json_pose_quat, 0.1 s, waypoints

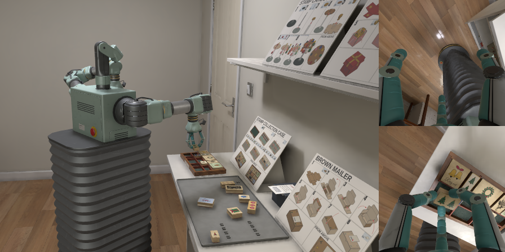R 595 -30 899, 11 -1 -99, -50 -86 -5, 29, tips 0 -20 145, 22 12 146, -21 11 146. L 303 332 1114, 0 -1 -100, 76 -65 0, 142, tips 0 82 147, 71 -41 147, -71 -41 147. Base. Camera -796 -1339 1507, 69 68 -25, 70 -71 2
{"right": {"position": [0.595, -0.030, 0.899], "rotation": [0.010, -0.964, 0.261, -0.054], "gripper": 0.029, "thumb": [0.000, -0.020, 0.145], "index": [0.022, 0.012, 0.146], "middle": [-0.021, 0.011, 0.146]}, "left": {"position": [0.303, 0.332, 1.114], "rotation": [0.003, 0.907, 0.420, -0.001], "gripper": 0.142, "thumb": [0.000, 0.082, 0.147], "index": [0.071, -0.041, 0.147], "middle": [-0.071, -0.041, 0.147]}, "base": [0.000, 0.000, 0.000]}

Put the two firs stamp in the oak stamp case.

{"right": {"position": [0.595, -0.028, 0.891], "rotation": [0.011, -0.964, 0.261, -0.055], "gripper": 0.015, "thumb": [0.000, -0.019, 0.145], "index": [0.015, 0.011, 0.144], "middle": [-0.014, 0.009, 0.143]}, "left": {"position": [0.303, 0.331, 1.114], "rotation": [-0.001, 0.910, 0.415, -0.001]}, "base": [0.000, 0.000, 0.001]}
